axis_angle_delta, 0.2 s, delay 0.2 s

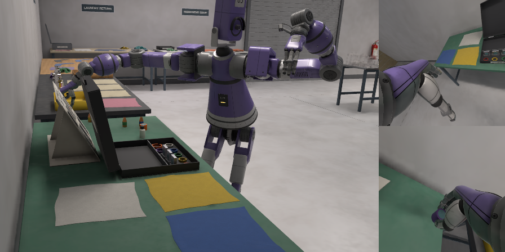R 333 -776 98, 0 0 -100, 55 -84 0, 26, tips 15 26 124, 24 67 125, 7 66 125, -10 43 56. L 351 364 383, 0 0 -100, -100 0 0, 96, tips 15 12 123, 21 -106 124, 4 -106 125, -13 -107 122. Base. Camera 1854 599 556, -88 -38 -27, -41 91 3

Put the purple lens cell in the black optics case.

right position: -0.3 6.5 1.6; rotation: 0.05 0.04 1.00 5.0; gripper: 1.0; thumb: 0.1 1.4 -0.4; index: 0.0 -0.6 -0.1; middle: -0.1 -0.8 -0.2; ring: 0.0 0.0 0.0
left position: 0.0 0.0 0.0
base: 0.0 0.0 0.0
